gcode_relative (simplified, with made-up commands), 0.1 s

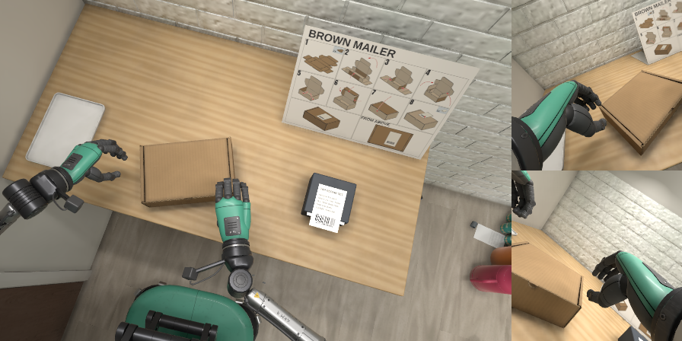R 529 -110 1013, 61 21 -76, 72 25 65, 30, tips 15 24 125, 21 69 125, 4 70 125, -12 70 122, -27 72 109. L 544 162 1016, 17 -36 -92, -98 7 -21, 28, tips 15 -25 124, 21 -68 125, 4 -69 125, -13 -69 121, -28 -71 109. Base. Camera 381 -216 1874, 25 5 -97, 21 -98 0

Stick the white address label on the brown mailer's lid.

T1 G91 G1 X-6.8 Y-18.9 Z-1.8 A0.5 B-0.5 C-1.4 S30.4
T2 G91 G1 X6.4 Y-4.0 Z-1.2 A3.4 B-0.8 C-4.9 S18.9
T2 M100 (index) 0.0 1.8 0.0
T2 M100 (middle) 0.0 1.1 0.1
T2 M100 (ring) 0.0 1.0 0.0
T2 M100 (little) 0.0 1.3 0.0
